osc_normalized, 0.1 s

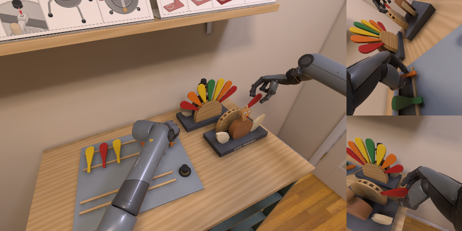R 667 -436 155, 2 44 -90, 99 8 6, 37, tips 17 20 123, 26 73 125, 6 74 124, -13 41 66. L 694 -18 28, 39 0 -92, -28 95 -12, 0, tips 14 -36 123, 25 -58 124, 6 -44 69, -13 -40 61. Camera 195 109 592, 73 -22 -64, -33 -94 -5

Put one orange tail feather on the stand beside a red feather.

[0.003, -0.029, 0.040, 0.000, 0.000, 0.000, 0.23, 0.000, 0.000, 0.000, 0.000, 0.000, 0.000, 0.000, 0.000, 0.000, 0.000, 0.000, 0.000, 0.002, -0.001, 0.047, 0.003, -0.028, -0.014, 0.99, 0.000, 0.000, 0.000, 0.000, 0.000, 0.000, 0.000, 0.000, -0.009, 0.000, -0.003, -0.009]
